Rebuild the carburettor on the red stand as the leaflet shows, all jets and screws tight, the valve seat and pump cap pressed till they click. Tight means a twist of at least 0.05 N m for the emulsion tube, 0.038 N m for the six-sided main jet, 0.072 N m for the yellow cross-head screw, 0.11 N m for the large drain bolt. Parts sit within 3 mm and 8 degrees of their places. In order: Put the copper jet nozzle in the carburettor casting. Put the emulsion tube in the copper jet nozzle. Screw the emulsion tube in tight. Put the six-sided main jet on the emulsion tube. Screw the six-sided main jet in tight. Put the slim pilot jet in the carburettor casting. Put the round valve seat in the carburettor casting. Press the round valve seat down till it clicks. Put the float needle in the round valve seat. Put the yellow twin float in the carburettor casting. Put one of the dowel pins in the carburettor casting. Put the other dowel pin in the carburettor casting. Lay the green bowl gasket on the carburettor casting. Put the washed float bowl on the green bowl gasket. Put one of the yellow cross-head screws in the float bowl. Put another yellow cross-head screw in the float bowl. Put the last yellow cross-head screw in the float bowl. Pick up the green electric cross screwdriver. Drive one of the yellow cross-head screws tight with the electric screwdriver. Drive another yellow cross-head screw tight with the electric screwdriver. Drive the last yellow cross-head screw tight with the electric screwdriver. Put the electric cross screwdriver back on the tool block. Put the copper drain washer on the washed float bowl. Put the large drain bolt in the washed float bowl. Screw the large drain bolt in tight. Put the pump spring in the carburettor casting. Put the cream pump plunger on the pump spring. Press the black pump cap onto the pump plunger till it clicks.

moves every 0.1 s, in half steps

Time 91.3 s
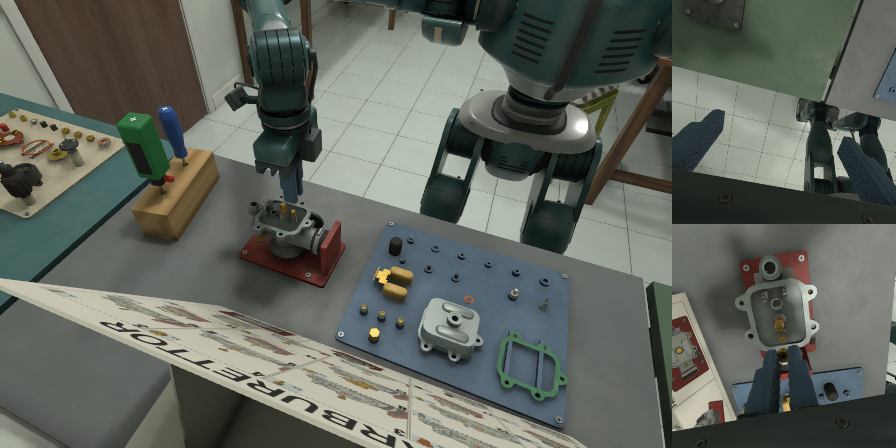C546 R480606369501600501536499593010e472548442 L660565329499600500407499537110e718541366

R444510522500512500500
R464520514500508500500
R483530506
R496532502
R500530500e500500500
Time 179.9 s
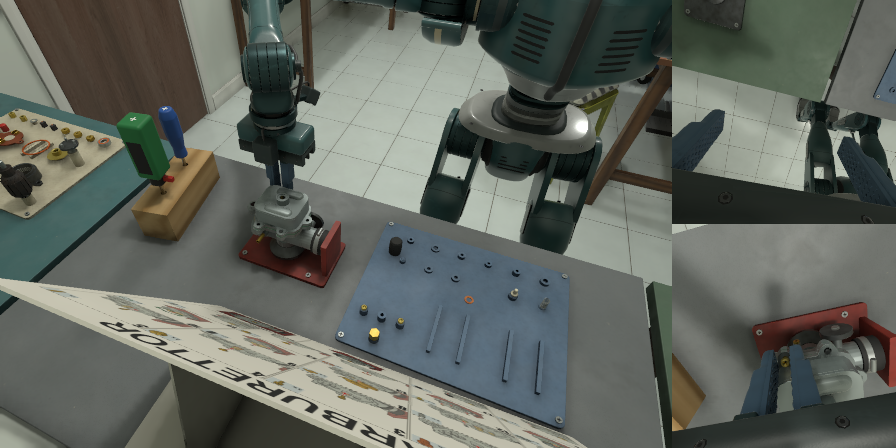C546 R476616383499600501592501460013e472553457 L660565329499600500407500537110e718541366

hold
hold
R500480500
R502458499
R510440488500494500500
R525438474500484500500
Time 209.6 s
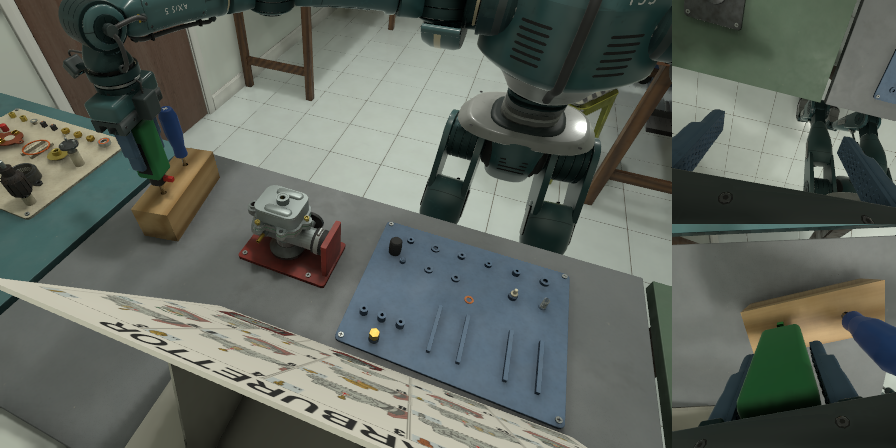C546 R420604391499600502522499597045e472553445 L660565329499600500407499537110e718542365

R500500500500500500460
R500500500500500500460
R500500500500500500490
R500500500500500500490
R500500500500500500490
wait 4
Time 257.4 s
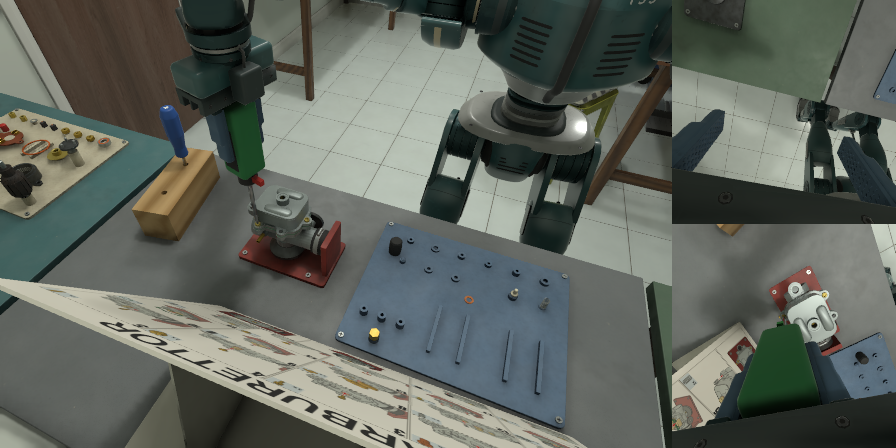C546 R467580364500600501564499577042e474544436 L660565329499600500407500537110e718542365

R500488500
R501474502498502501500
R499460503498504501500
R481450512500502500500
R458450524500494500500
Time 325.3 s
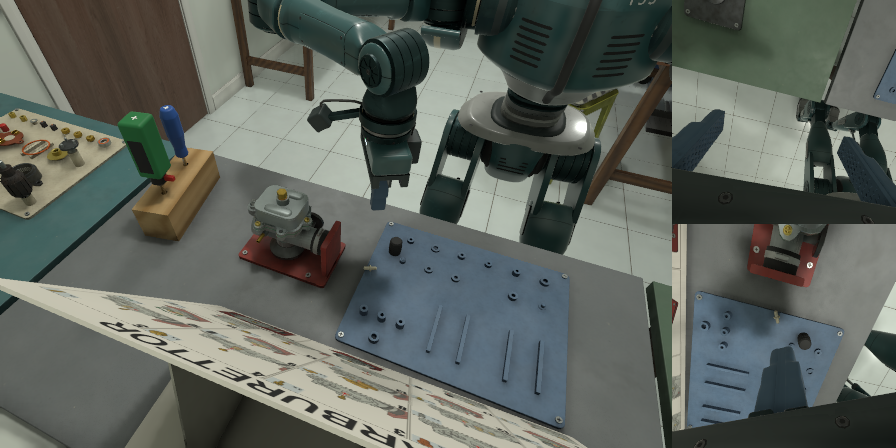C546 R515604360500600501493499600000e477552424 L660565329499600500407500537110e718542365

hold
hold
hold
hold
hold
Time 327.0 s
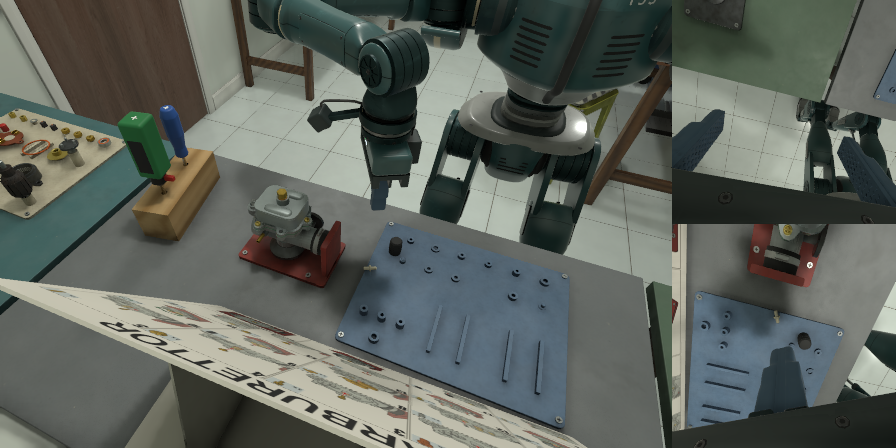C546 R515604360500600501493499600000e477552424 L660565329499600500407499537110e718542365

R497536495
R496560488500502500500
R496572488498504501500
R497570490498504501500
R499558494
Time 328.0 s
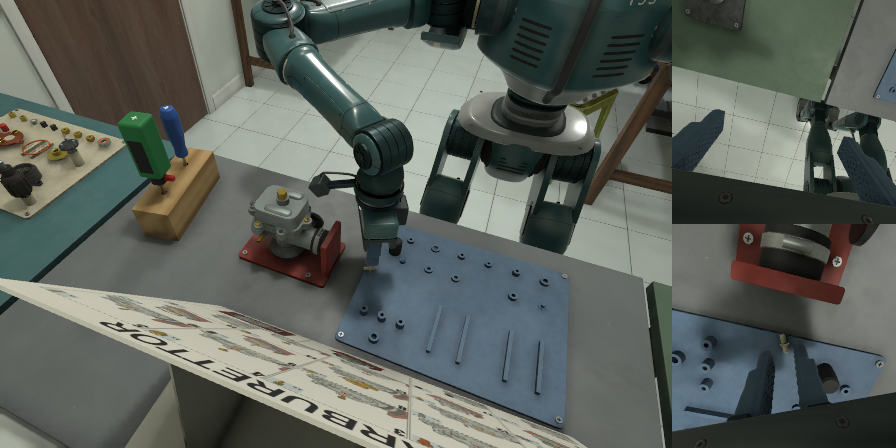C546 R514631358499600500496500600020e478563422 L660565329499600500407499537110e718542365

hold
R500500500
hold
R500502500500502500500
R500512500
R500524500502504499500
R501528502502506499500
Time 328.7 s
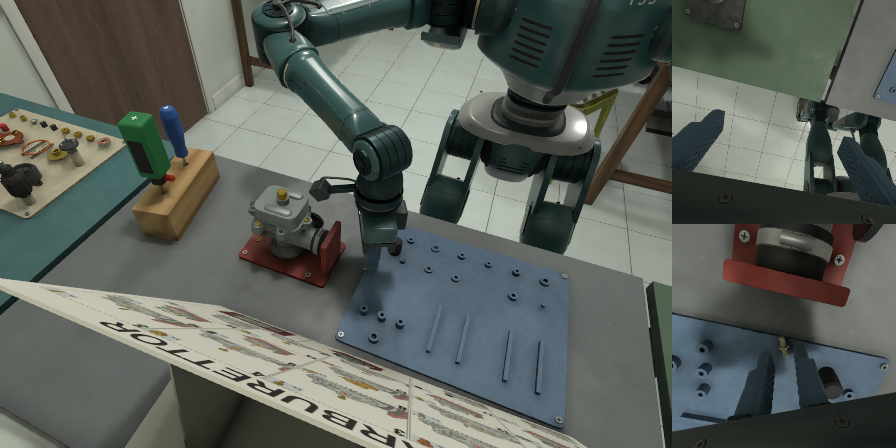C546 R514634358500600501497499600020e478565421 L660565329499600500407499537110e718542365

R502526499
R502520499
R500514500
R500508500
hold
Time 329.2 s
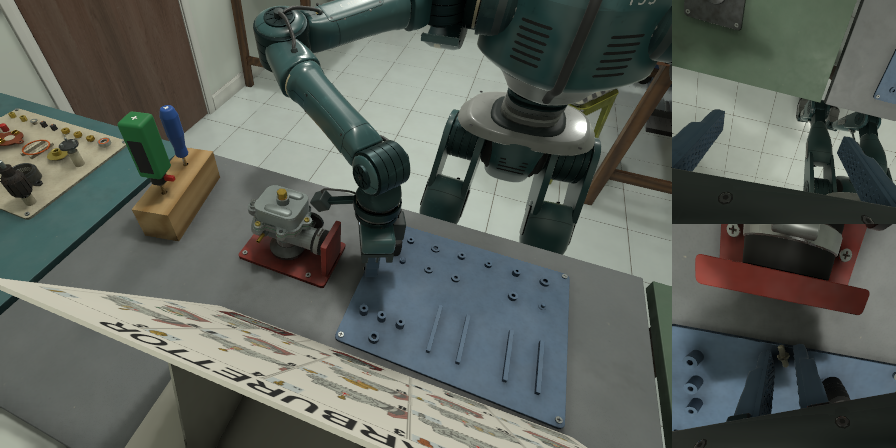C546 R514638358500600501499499600020e478567421 L660565329499600500407500537110e718542365

hold
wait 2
R498502501
R498504501
R500504500
hold
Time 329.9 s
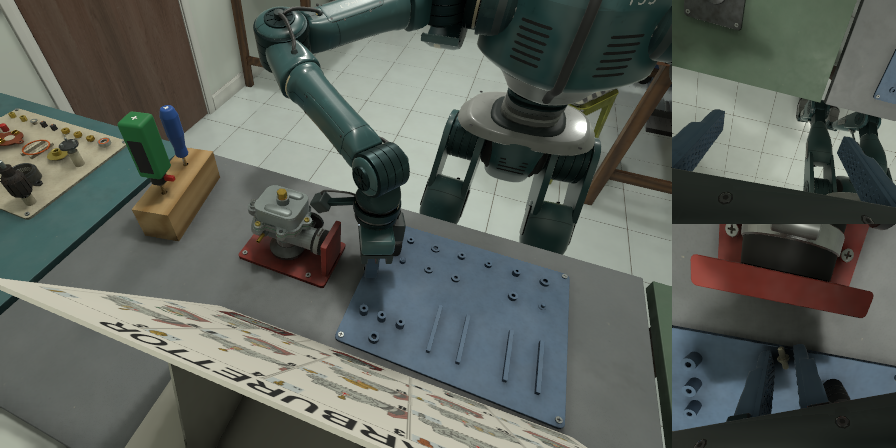C546 R514639358500600501499499600020e478567421 L660565329499600500407500537110e718542365

hold
hold
R500500500500502500496
hold
R500500500500500500500
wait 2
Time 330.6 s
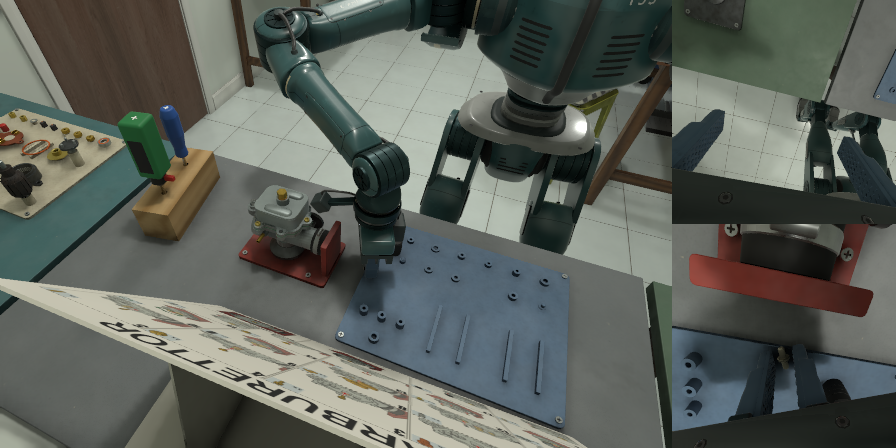C546 R514639358500600501500499600016e478567421 L660565329499600500407499537110e718542365

R500500500500500500496
hold
R500500500500500500497
hold
R500500500500500500497
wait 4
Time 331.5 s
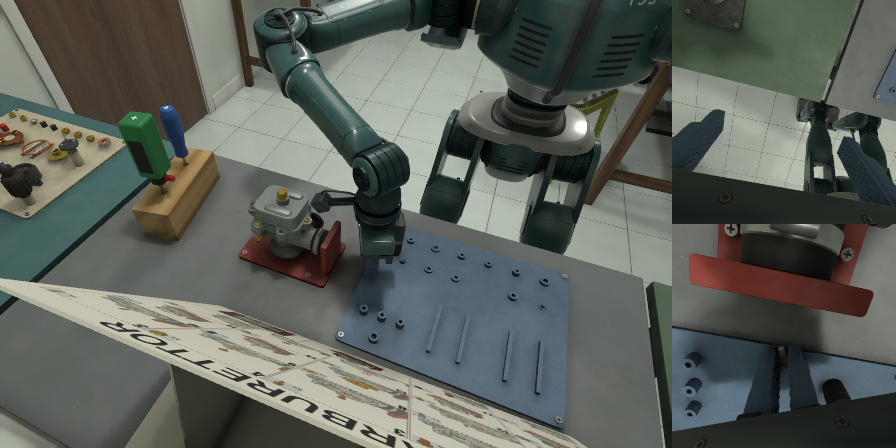C546 R514639358500600501500499600010e478567421 L660565329499600500407499537110e718542365

R500480500e499484498
R500460500500504500500
R501456497501524502500
R504464495502548504500
R508480494502570508500
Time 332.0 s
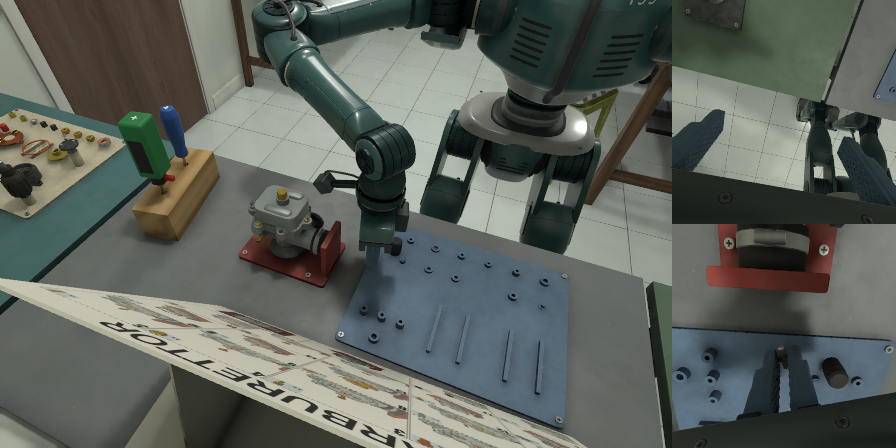C546 R514631357498600501518499598010e478563420 L660565329499600500407500537110e718542365

R510494493502584508500
R511500490504588507500
R509500491505590506500
R510500493507590505500e515500472
R510500493509590504500e514500475
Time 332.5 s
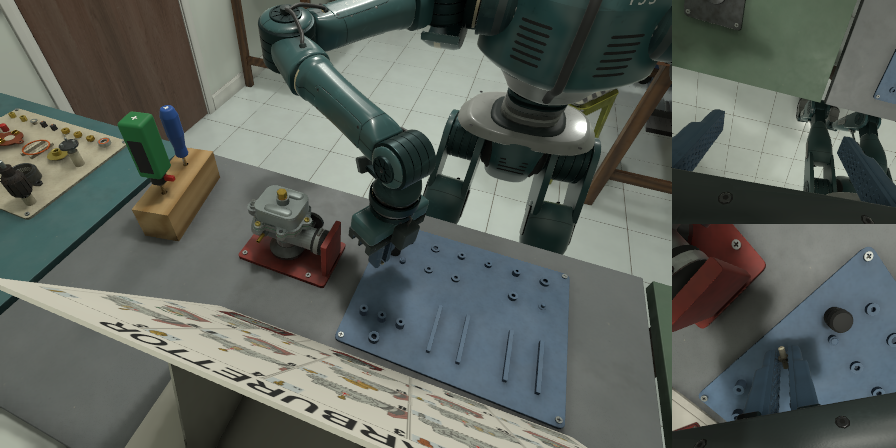C546 R517630355495599509584499554010e482564413 L660565329499600500407500537110e718542365

R510500493508590503500e513504477
R512502492510590502500e512506480
R512500492509590500500
R510500493508588498500
R510500493510588497500
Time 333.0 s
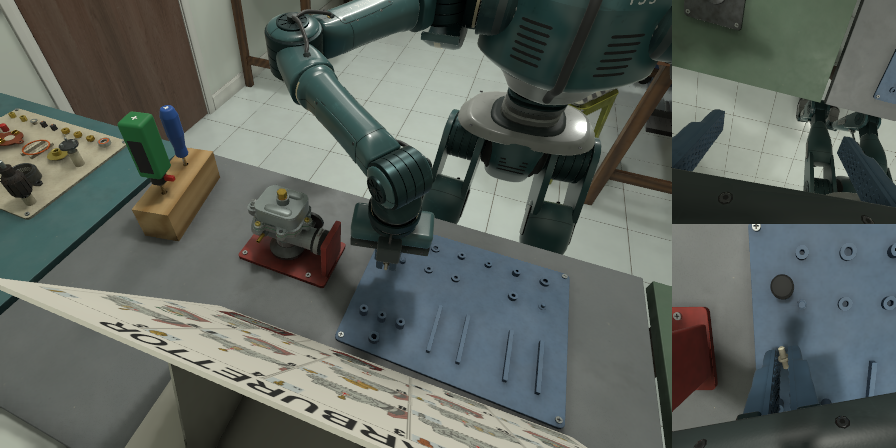C546 R520630353506598518596500471010e484565409 L660565329499600500407499537110e718542365

R509500491509588495500
R509500491508588494500
R508502494505580493500
R506510495504560495500
R505520497503538496500
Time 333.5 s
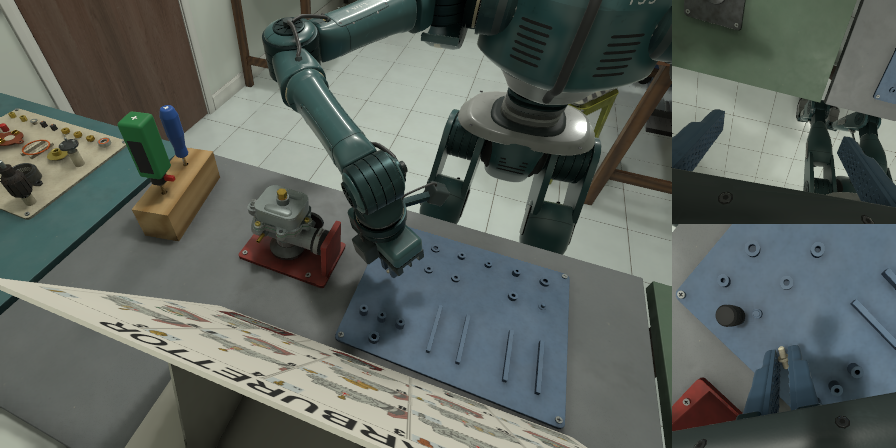C546 R522631351523596514551501414010e483568412 L660565330499600500407500537110e718542365

R502526499501518497500
R500524500
R500516500
hold
hold
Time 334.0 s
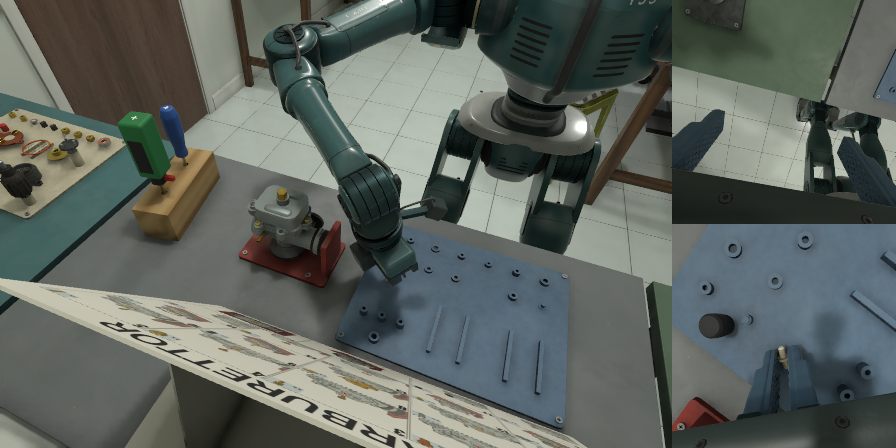C546 R522636351525596513544501410010e483570413 L660565329499600500407500537110e718542365

hold
R499502498
R499506498499500503500
R499510498
R500512500
R500510500
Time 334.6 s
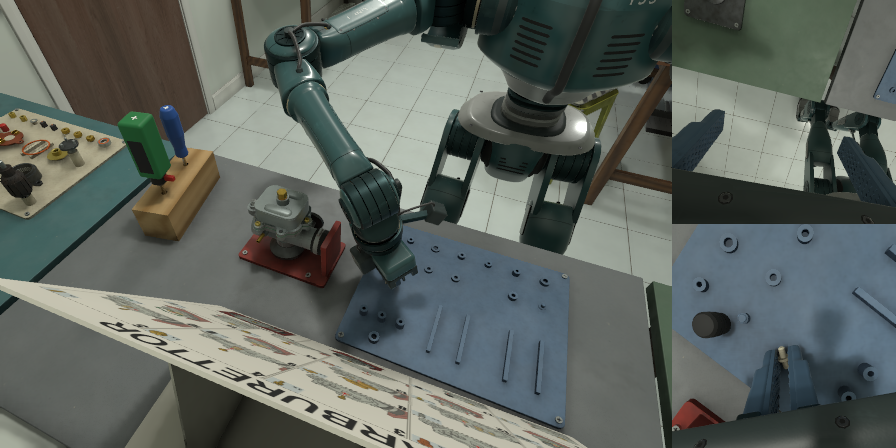C546 R522638351524596513544501410010e483571412 L660565329499600500407500537110e718542365

R500508500
R500506500
R500506500
hold
R500502500
R500500500
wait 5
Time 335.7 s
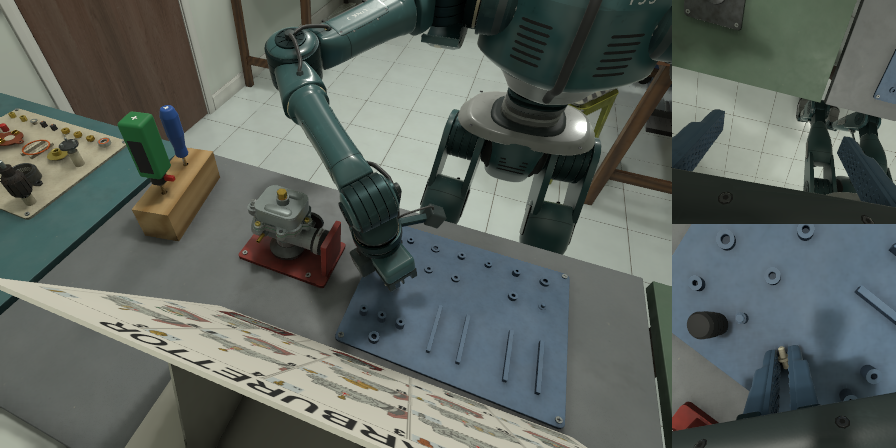C546 R522639351524596513544501410010e483572412 L660565329499600500407499537110e718542365

R500500500500500500506
hold
hold
hold
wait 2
R500480500
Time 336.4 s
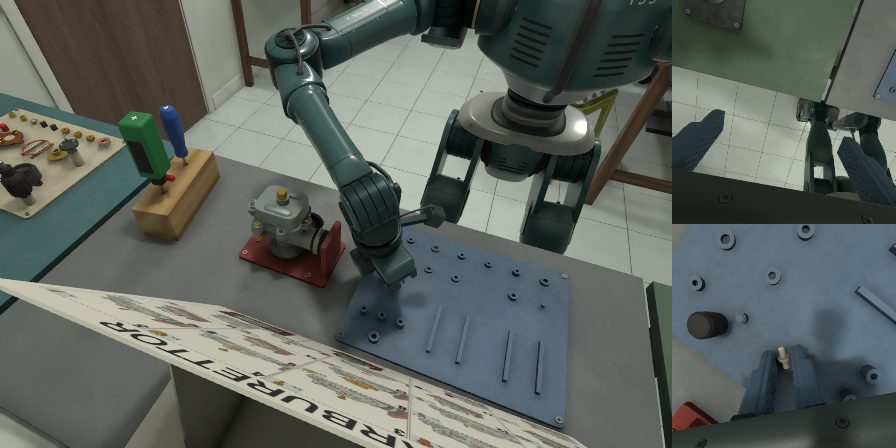C546 R522639351524596513544501410016e483572412 L660565329499600500407500537110e718542365

R500460500500496500500
R502458499502474499500
R503468501504448495500
R503484501506428495500
R501494502508418494500
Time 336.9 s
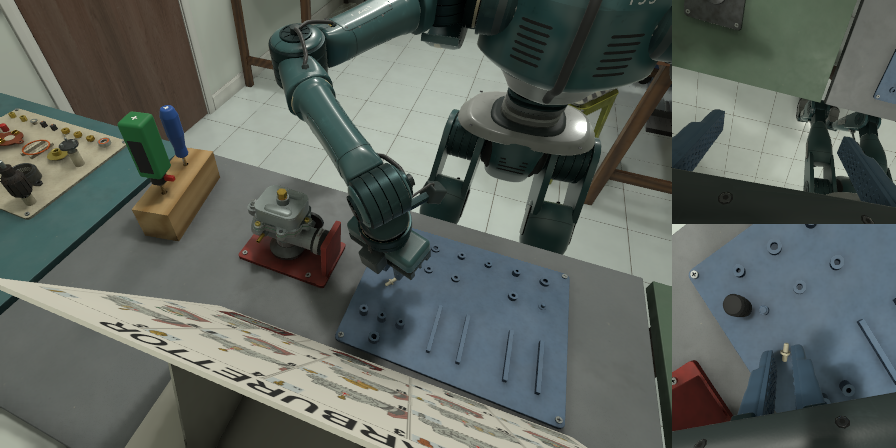C546 R523631351519595525578501437016e486568408 L660565329499600500407500537110e718542365

R501500502511412494500
R503500501512412496500
R503500501511412499500
R501500502511412499500
R503500501512412501500e532474466
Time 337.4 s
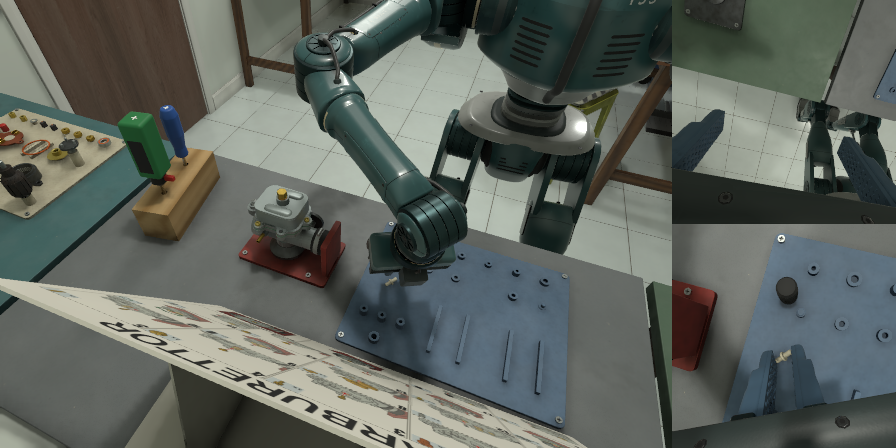C546 R523630351493591542599501516016e496567396 L660565329499600500407500537110e718542365

R502502499511412503500
R500500500510412506500e524468476
R501500502511412508500e521460480
R501500502509412509500
R503500501507412510500
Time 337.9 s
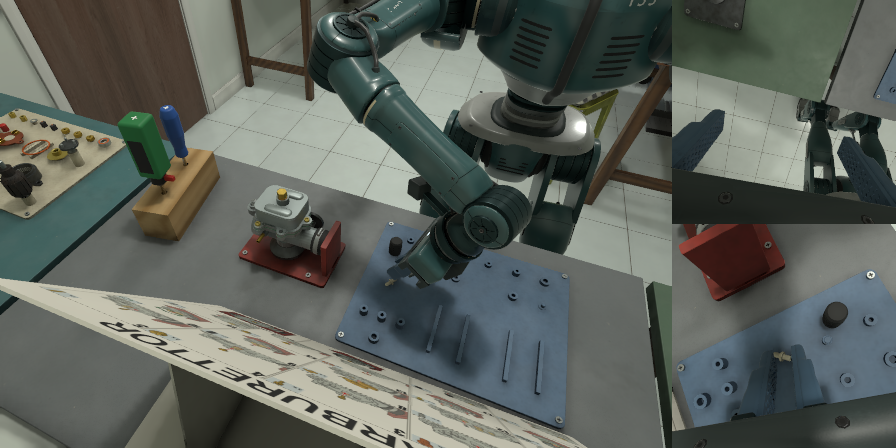C546 R523631351456585528554501584016e502558390 L660565329499600500407499537110e718542365

R503500501506412511500
R501500502504412512500e496470505
R501500502501414511500
R501502502499416512500e477482521
R502502499498428510500
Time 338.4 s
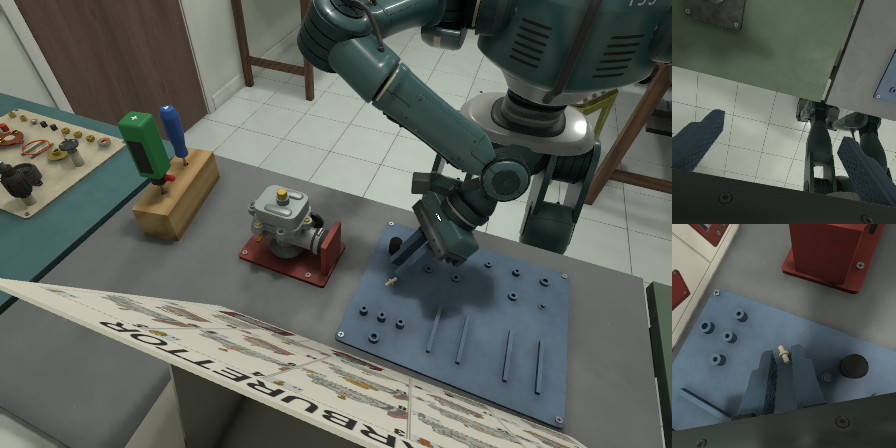C546 R524631351441579484475501597016e499552392 L660565330499600500407499537110e718542365

R504502498499442507500
R503510501500466504500
R499520503
R500516500500500500500
hold
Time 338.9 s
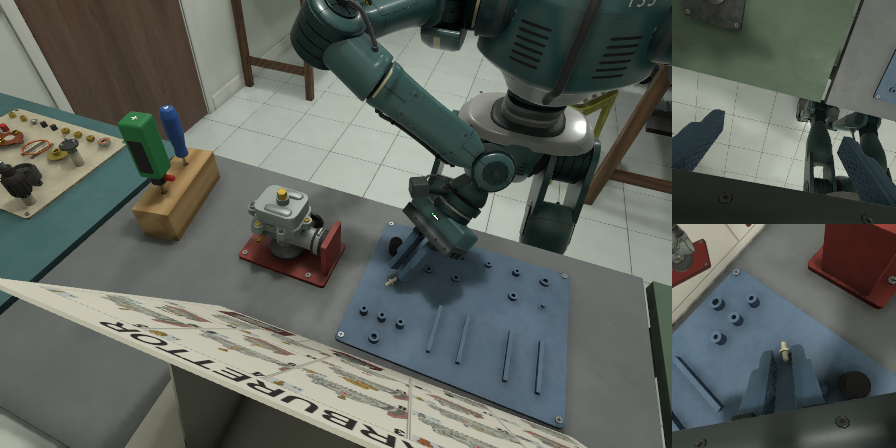C546 R524634351443577472455500589016e497552394 L660565329499600500407500537110e718542365

hold
hold
R498502501
R497506499500498504500
R496508497499496507500
R496510497
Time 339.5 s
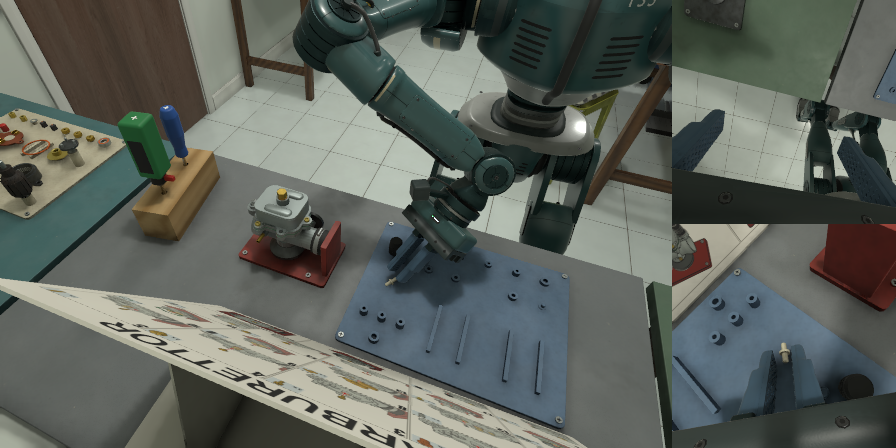C546 R524635351441576470454499589016e498552393 L660565329499600500407499537110e718542365

R497512499
R500510500
R502508499
R502508499
R500506500
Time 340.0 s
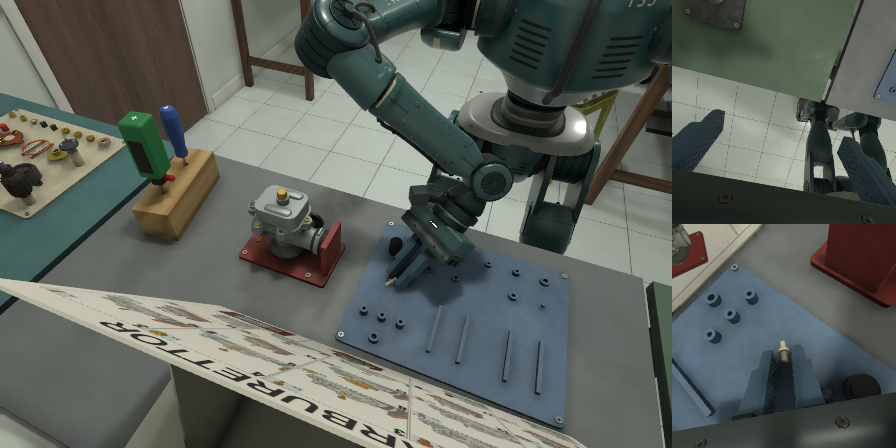C546 R523637351441575470454499589016e499554393 L660565329499600500407499537110e718542365

hold
R500502500
R500504500
hold
R500502500
hold
R500500500
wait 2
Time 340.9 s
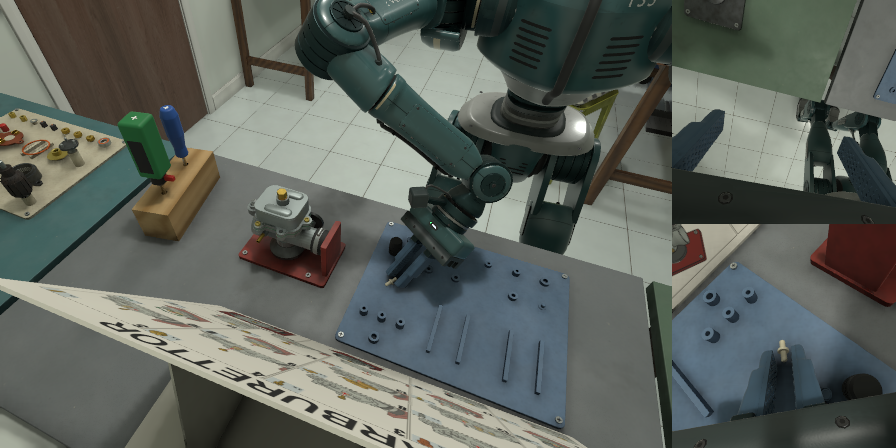C546 R523638351441575470454499589016e499555392 L660565329499600500407499537110e718542365

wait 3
R498500501
R498500501500500500496
hold
R500500500500500500497
R500500500500500500497
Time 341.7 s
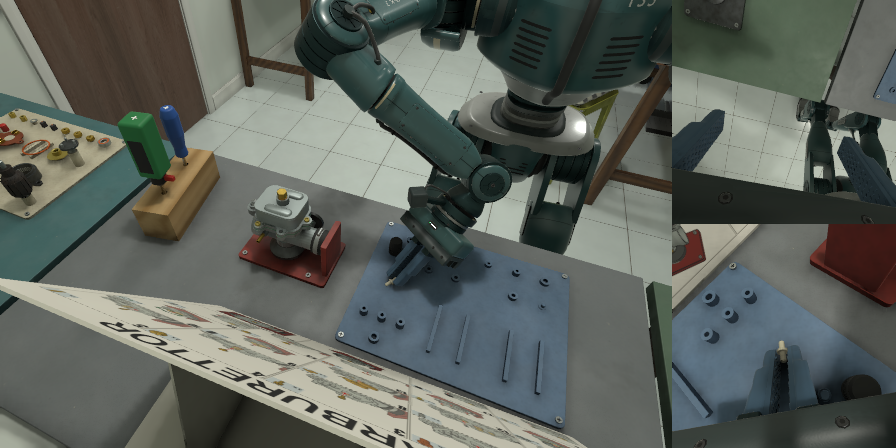C546 R523638351442576470454499589008e498555393 L660565329499600500407499537110e718542365

R500500500500500500497
hold
R500500500500500500497
hold
hold
R500500500500500500505
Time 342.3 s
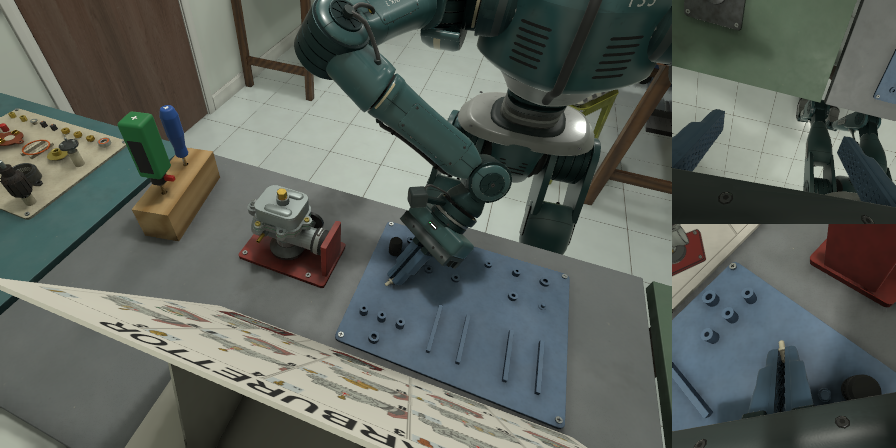C546 R523638351442576470454499589005e498555393 L660565329499600500407500537110e718542365

hold
hold
hold
hold
R500480500
R498456501
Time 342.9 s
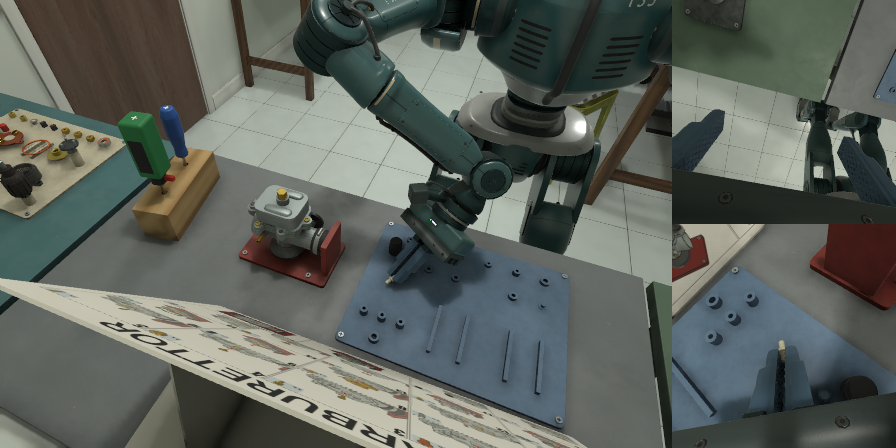C546 R523635351442576470454499589005e498553393 L660565329499600500407499537110e718542365

R494430501
R484412504500504496500
R463416515506516477500
R442430528510528459500
R431440531512534449500
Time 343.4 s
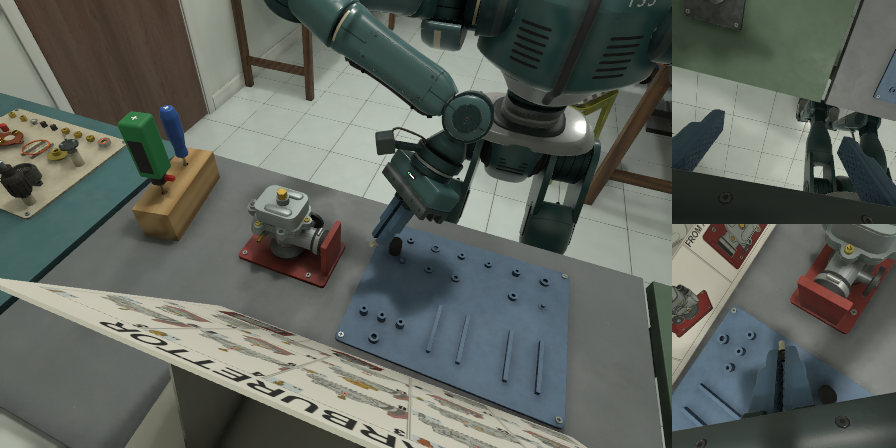C546 R514614355456588482467503594005e487542408 L660565329499600500407499537110e718542365

R428442530511534447500
R426444531512534449500
R426446531512534449500
R425452534509534448500
R420460537506536447500
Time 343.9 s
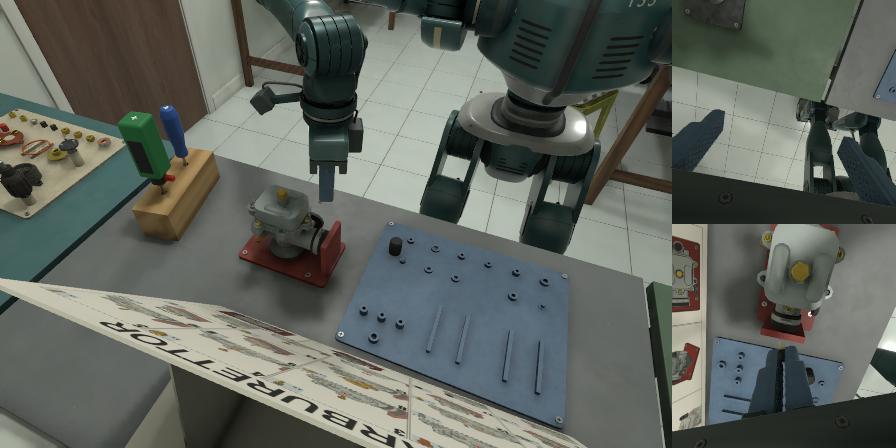C546 R493600364502600498501502600005e475544435 L660565329499600500407499537110e718542365

R417474536499534446500
R416486537491534448500
R416494537489532452500
R419498535490532454500e497518542
R432502529491528460500
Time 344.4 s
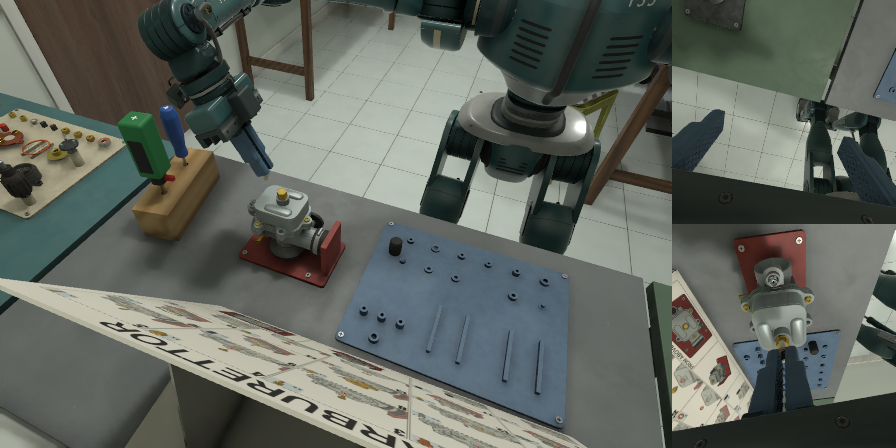C546 R470597374545588484533500594005e472551452 L660565330499600500407499537110e718542365

R449506519492520471500
R471518513496512484500
R485528506
R495534503
R500534500502500499500
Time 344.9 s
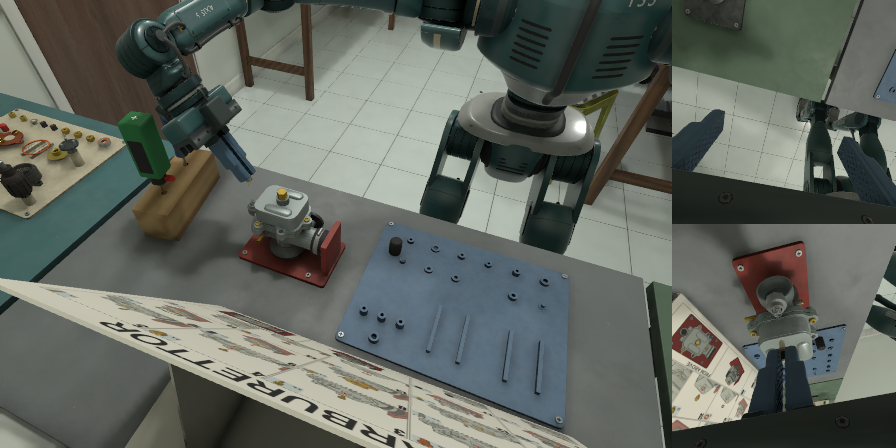C546 R465603376553582478540499592005e472554454 L660565329499600500407499537110e718542365

R500530500
R500524500500500500500
R500514500
hold
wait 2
R500502500
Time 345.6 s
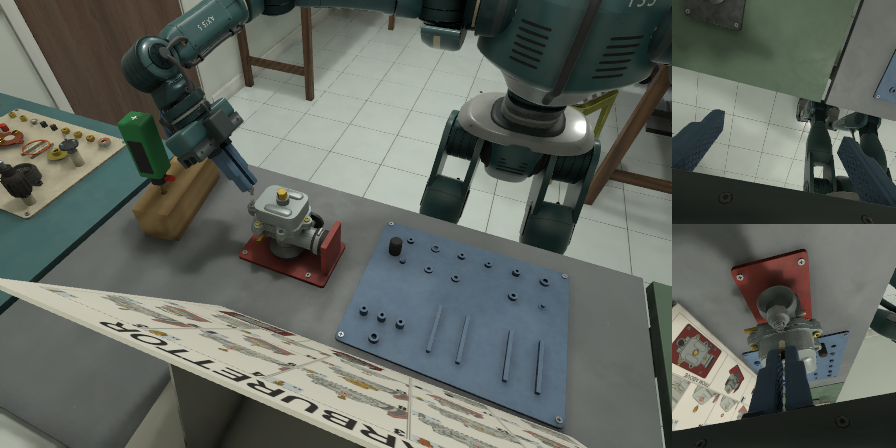C546 R465607376553582478540499592005e472555453 L660565329499600500407499537110e718542365

R500506500498500501500
R500510500
R500510500
R500508500
R500506500
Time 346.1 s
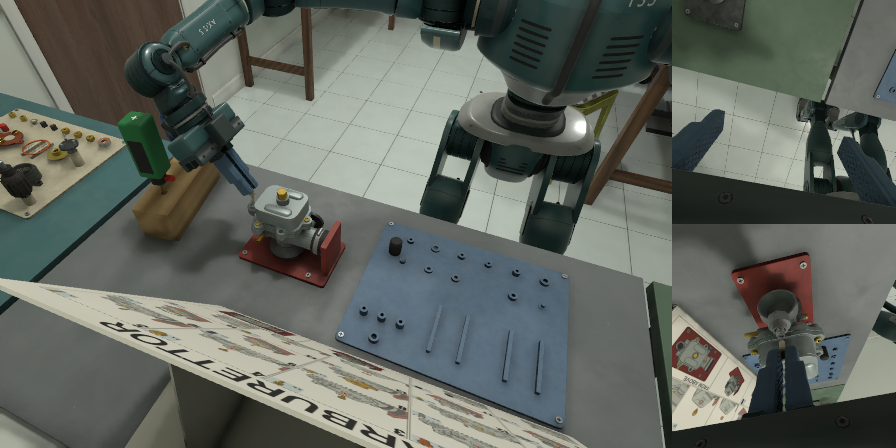C546 R465609376552582477540500592005e471556454 L660565329499600500407500537110e718542365

R500504500
R500504500
hold
R500504500
R500504500
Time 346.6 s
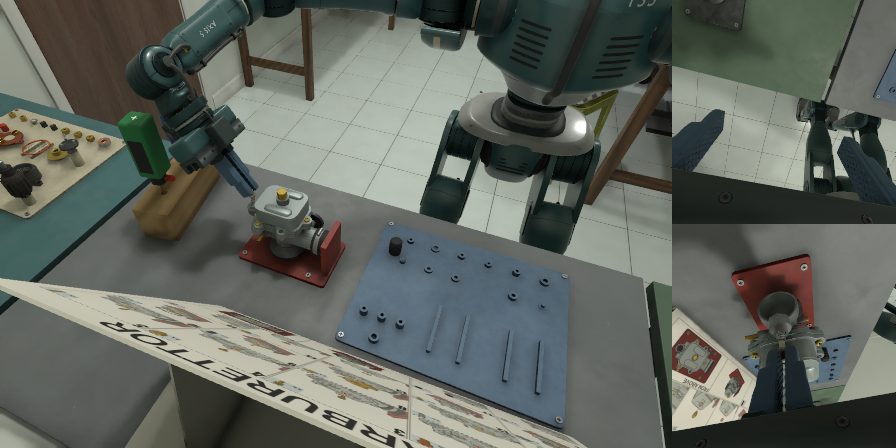C546 R465611376552582477540500592005e471556454 L660565329499600500407500537110e718542365

R500504500
R500506500
R500506500
R500506500
R500504500
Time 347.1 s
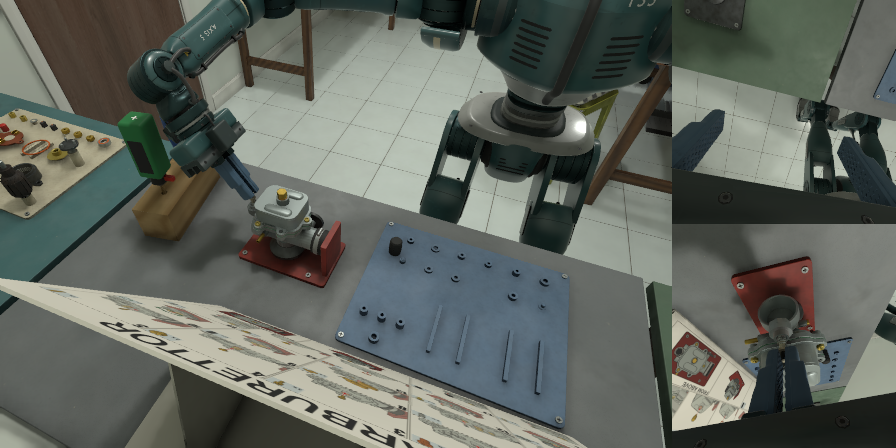C546 R465612376552582477540500592005e471557453 L660565329499600500407499537110e718542365

R500504500
hold
R500502500
R500502500
R500502500
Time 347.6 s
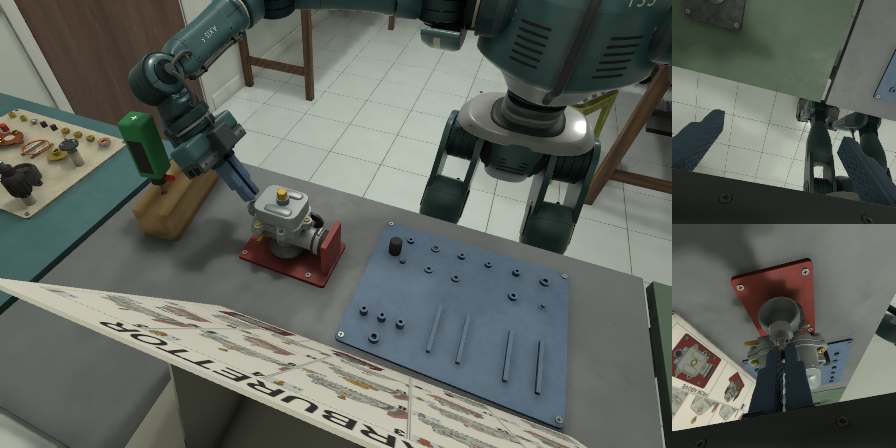C546 R465613376552582477540500592005e471557453 L660565329499600500407499537110e718542365

R500502500
R500502500
hold
hold
R500502500500500500510
R500502500500500500508
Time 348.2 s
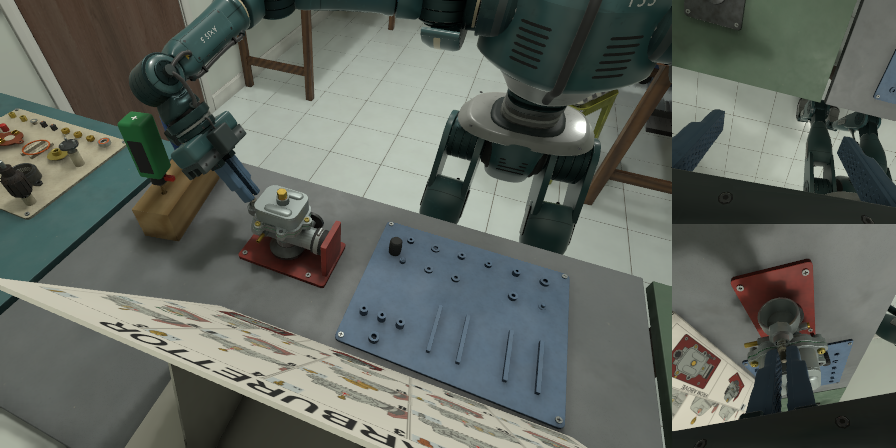C546 R465613376552582477540500592012e471557453 L660565329499600500407499537110e718542365

hold
hold
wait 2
R500478500
R502456499500500500518
R513438500500496504500
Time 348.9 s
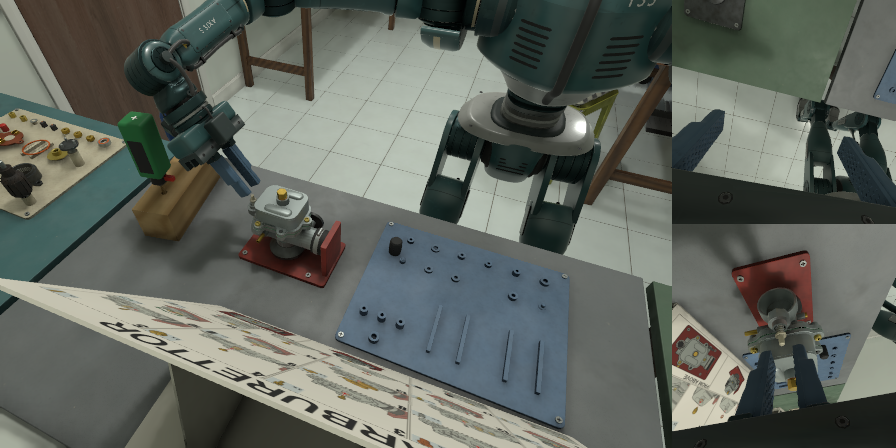C546 R465607376552582477540500592023e471556454 L660565329499600500407500537110e718542365

R529434496502492508500
R559458492505484513500
R584492488507476521500e501482493
R592510486506474524500
R595514487507474523500
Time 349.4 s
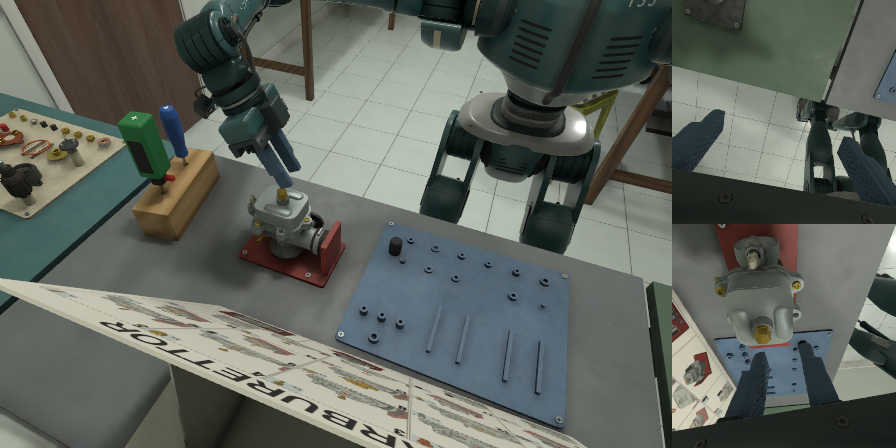C546 R484601373540591490522501598031e472552454 L660565329499600500407500537110e718542365

R590520487507472523500
R589526485504472525500
R586534487501474524500
R585540490499474525500e506486447
R582544489499474525500
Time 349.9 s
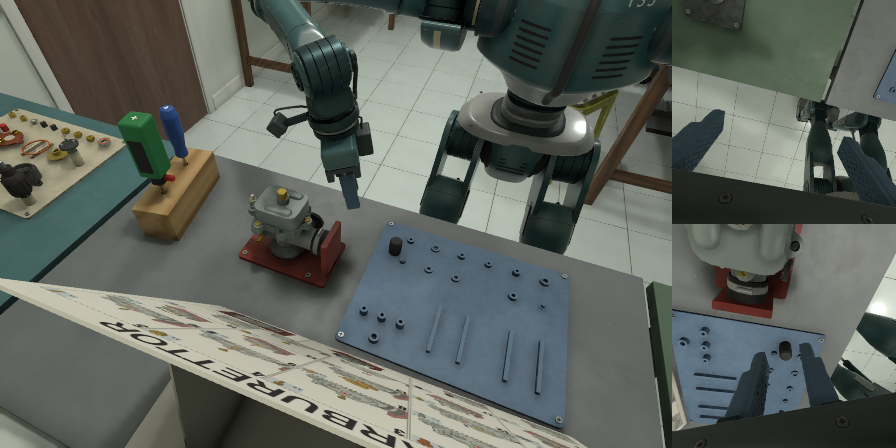C546 R508610370518598500496501600031e473549442 L660565330499600500407500537110e718542365

R581546487499474525500
R575548488499474523500
R562546490498478519500
R544546493499486512500
R525544496499492507500
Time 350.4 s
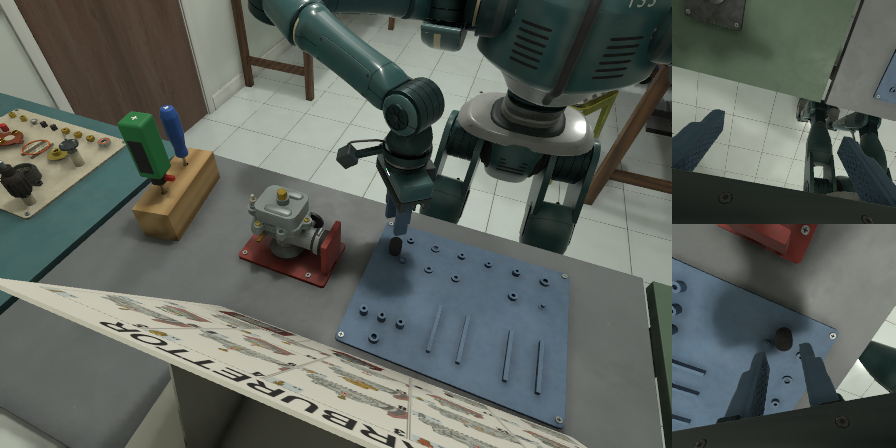C546 R525623368500600501477499597031e477548423 L660565329499600500407500537110e718542365

R512538498
R504528500
R501514502
R500504500
hold
hold
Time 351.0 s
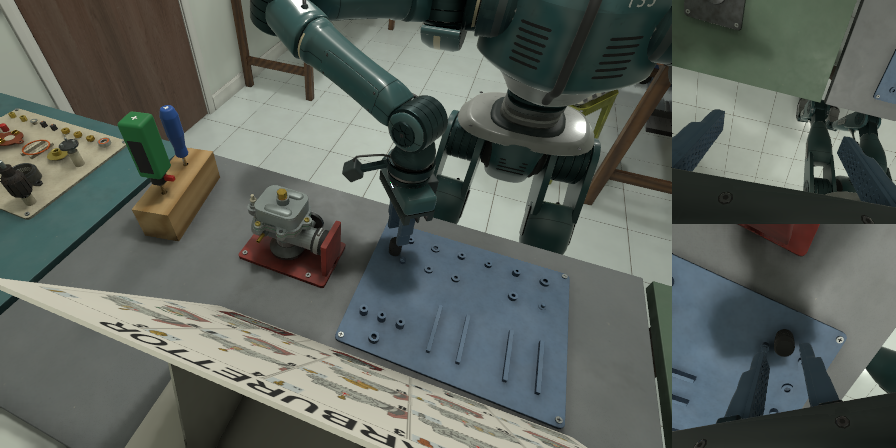C546 R526628368499600501476499597031e478551420 L660565329499600500407499537110e718542365

R498514501e501500497
R498526501e499504498
R500530500499500498500e499510498
R500526500
R500520500
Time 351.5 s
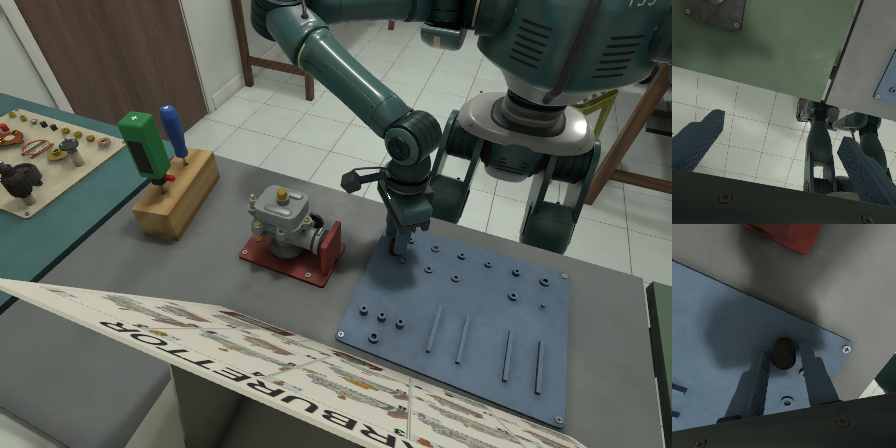C546 R526634368500600500476500597031e478553420 L660565329499600500407500537110e718542365

R500514500
R500508500
hold
hold
R500500500500500500469
